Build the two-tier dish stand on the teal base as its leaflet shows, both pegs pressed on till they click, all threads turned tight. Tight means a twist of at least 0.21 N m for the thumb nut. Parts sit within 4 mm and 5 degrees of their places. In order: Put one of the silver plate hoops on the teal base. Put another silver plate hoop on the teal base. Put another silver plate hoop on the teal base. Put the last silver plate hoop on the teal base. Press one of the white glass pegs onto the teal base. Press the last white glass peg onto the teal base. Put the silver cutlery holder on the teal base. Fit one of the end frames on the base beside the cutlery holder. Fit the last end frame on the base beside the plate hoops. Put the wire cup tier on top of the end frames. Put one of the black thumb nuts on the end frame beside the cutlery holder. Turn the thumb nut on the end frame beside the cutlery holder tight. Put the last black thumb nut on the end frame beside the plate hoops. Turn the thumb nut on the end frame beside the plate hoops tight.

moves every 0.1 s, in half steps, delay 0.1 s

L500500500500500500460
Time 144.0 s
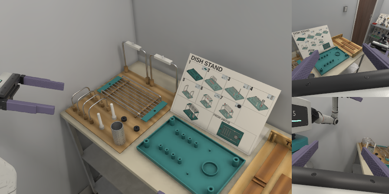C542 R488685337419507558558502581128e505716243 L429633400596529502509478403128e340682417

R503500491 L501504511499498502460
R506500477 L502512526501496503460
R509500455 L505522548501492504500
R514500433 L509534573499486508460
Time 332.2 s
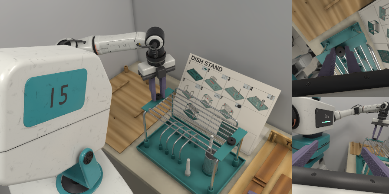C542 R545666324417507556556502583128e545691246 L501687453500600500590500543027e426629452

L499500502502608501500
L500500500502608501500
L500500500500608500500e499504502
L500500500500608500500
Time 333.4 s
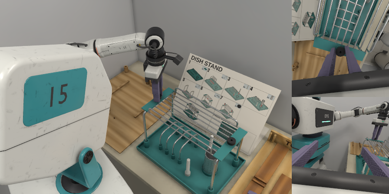C542 R545666324417507556556502583128e545691246 L501687453500600500459500409027e427634454

L500500500500608500500e500502500
L500500500500608500500
L500500500500608500500
L500500500500608500500
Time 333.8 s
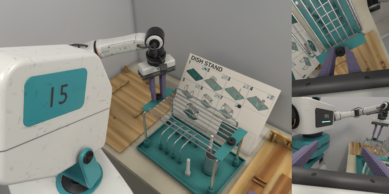C542 R545666324417507556556502583128e545691246 L501687453500600500405500468027e427635454

L500500500500608500500
L500500500500608500500e500502500
L500502500500608500500
L500502500500602500510
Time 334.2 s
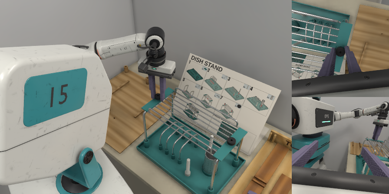C542 R545666324417507556556502583128e545691246 L501687453500600500413500549027e428637454

L500500500500562500508
L500500500500520500500
hold
L500500500500500500500
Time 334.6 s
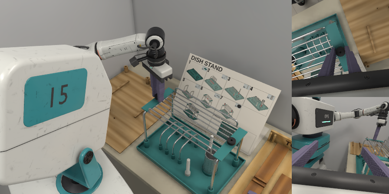C542 R545666324417507556556502583128e545691246 L501687453500600500446500584027e428638454

hold
hold
hold
L500500500500492500500
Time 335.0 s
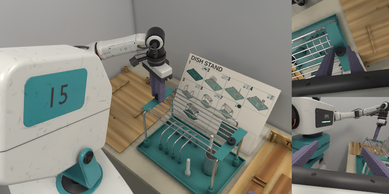C542 R545666324417507556556502583128e545691246 L501687453500600500446500584035e428638454

L500500500500454500500
L500500500500414500500
L500500500500396500500e496490499
L502500501500392500500
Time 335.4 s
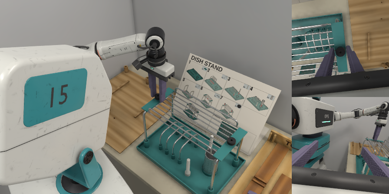C542 R545666324417507556556502583128e545691246 L501687453500600500421500561035e428638454

L500500500500392500500
L500500500500392500500
L500500500500392500500e494490498
L500500500500392500500
